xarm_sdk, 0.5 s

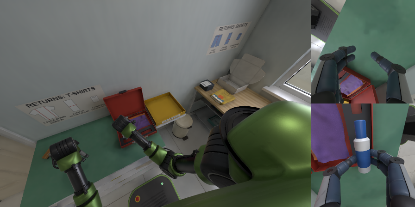R 500 9 888, -9 0 -100, -100 0 9, 26, tips 0 -21 145, 12 22 146, -12 22 146. L 464 291 934, 0 0 -100, 83 55 0, 36, tips 0 27 145, 12 -25 146, -12 -26 146. Base. Camera 104 -33 1615, 60 -29 -75, -43 -90 0
right.set_servo_cartesian([500.2, 8.7, 887.8, 175.0, -0.1, -90.2])
right.set_gripper_position(174)
right.move_thumb(0.0, -21.2, 144.9)
right.move_index(11.5, 21.7, 146.4)
right.move_middle(-11.5, 21.7, 146.3)
left.set_servo_cartesian([464.3, 290.7, 933.9, -179.9, -0.1, 123.7])
left.set_gripper_position(240)
left.move_thumb(0.0, 26.9, 145.2)
left.move_index(11.5, -25.5, 146.2)
left.move_middle(-11.5, -26.1, 146.4)
base.move(0.0, 0.0, 0.0)

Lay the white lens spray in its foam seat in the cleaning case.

right.set_servo_cartesian([498.9, 12.6, 850.3, 175.0, 0.0, -90.2])
right.set_gripper_position(76)
right.move_thumb(0.0, -7.0, 139.9)
right.move_index(11.5, 8.0, 142.5)
right.move_middle(-11.5, 9.4, 142.8)
left.set_servo_cartesian([464.4, 290.5, 933.9, -179.9, -0.1, 123.7])
left.set_gripper_position(237)
left.move_thumb(0.0, 26.4, 145.2)
left.move_index(11.5, -24.8, 146.2)
left.move_middle(-11.5, -25.9, 146.3)
base.move(-0.2, 0.2, 0.0)
